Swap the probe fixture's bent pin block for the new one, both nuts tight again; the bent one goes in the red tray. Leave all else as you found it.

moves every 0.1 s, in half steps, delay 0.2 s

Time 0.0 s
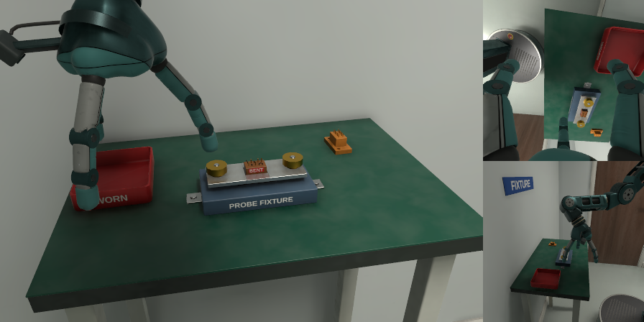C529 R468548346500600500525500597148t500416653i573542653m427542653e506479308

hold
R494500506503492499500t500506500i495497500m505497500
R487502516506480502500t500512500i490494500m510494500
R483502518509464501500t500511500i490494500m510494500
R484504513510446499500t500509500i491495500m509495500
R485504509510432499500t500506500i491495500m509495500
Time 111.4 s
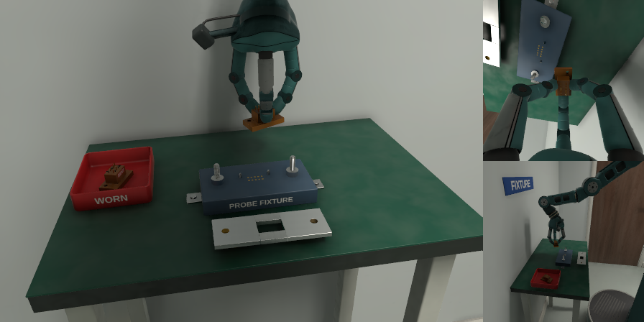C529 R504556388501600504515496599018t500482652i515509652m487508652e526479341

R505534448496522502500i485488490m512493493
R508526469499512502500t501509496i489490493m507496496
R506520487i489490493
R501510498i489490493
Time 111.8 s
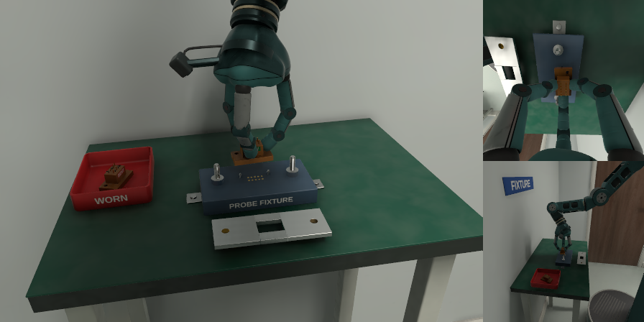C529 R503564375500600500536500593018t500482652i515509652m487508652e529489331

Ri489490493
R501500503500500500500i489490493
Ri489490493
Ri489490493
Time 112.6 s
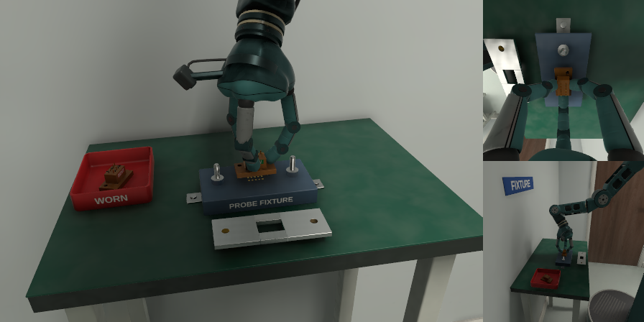C529 R503565375500600500537500593019t500482652i516509652m486508652e530489331

Ri489489493
Ri489489493
R500502500499500502500i489489493
Ri489489493
R502504501499502502500i489489493
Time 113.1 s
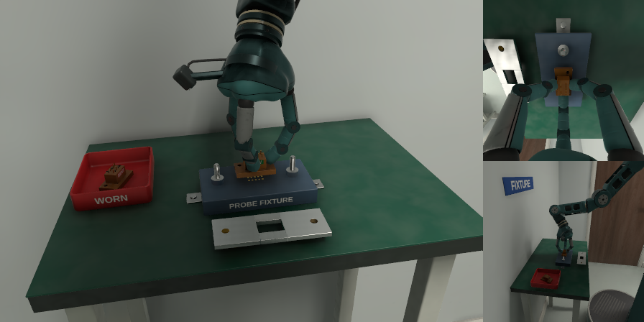C529 R503566375500600499537501593019t500482652i516509652m486508652e530489331

R503508499499502502500i489489493
R501510498501500503500t501510495i489489493
R500512500i489489493
R500510500i489489493
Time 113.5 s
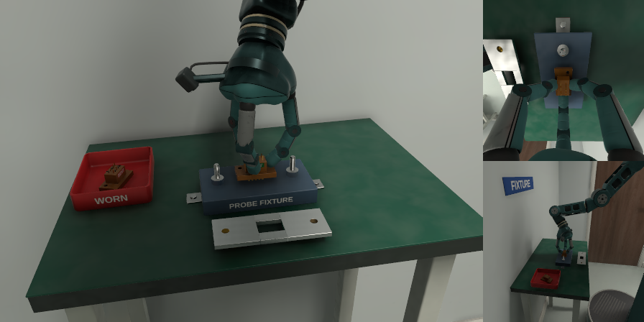C529 R503567375498600499537501593019t500482652i516509652m486508652e530489332

R500506500i489489493
Ri489489493
Rt501511495i489489493
Rt501511495i488489493m508495496
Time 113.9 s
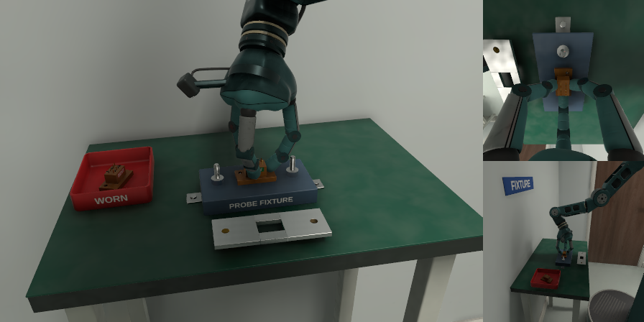C529 R503569375498600500537501593020t500481652i516510653m486508652e530488332

Rt501511495i488489493m507495496
Ri488490493m508495496
Rt500505498i495495497m503498498
Rt500499500i501500500m500500501
Rt500499500m499501500
Rt500498500i501501500m498501500
Rt500498500i501501500
Rt500496500i503502500m497502500
Rm497502500
R500500500t500499500m496502500
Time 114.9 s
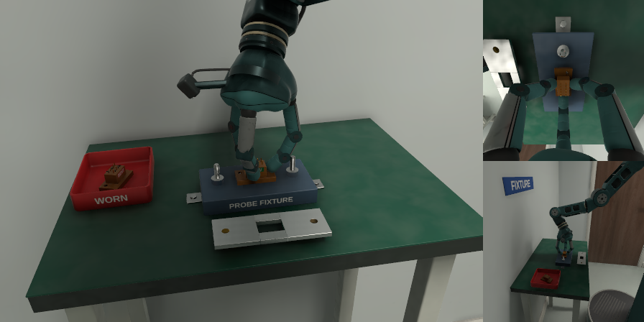C529 R503569375498600499537501593024t500479652i518510653m484509652e530488332

Rm496502500
hold
R500492500t500494500i506503500m490506501
R502482501t500488500i510506500m483510501
R502478501508494503500t500484500i514508500m477513500
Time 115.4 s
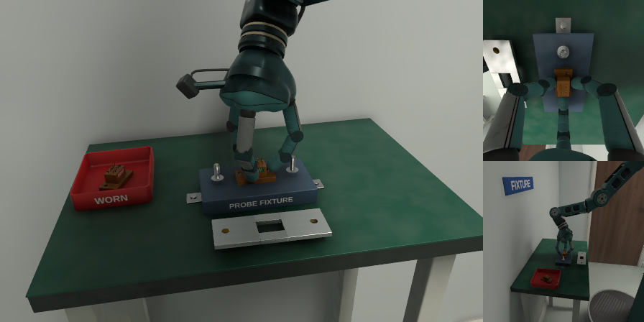C529 R503568375498600500537501593032t500475652i521512653m480511651e530489332

R499478502522486507500t500487500i512507500m485508500
R501478498538472508500m490506500
R505476492551458507500
R512482474554440502500m501500501
